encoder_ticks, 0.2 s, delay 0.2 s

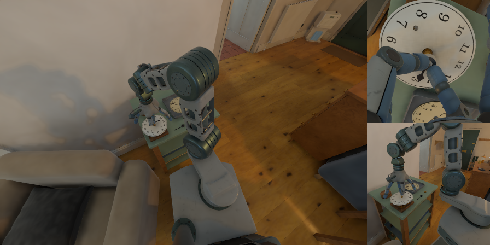R joints -15 -27 6 122 0 52 46, 453 248 113, 0 0 -100, 100 -8 0, 3, tips 0 -12 156, 98 0 156, 0 9 156, -98 0 156. Torso joints 503. Base. Camera 10 151 713, 55 -10 -83, -17 -98 0
1880,1744,2113,3438,2048,2640,2570,3,0,-12,156,98,0,156,0,9,156,-98,0,156,503,0,0,2048

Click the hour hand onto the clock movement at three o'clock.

1880,1744,2129,3449,2048,2614,2570,0,0,-1,150,98,0,156,0,-9,145,-98,0,156,503,0,0,2048
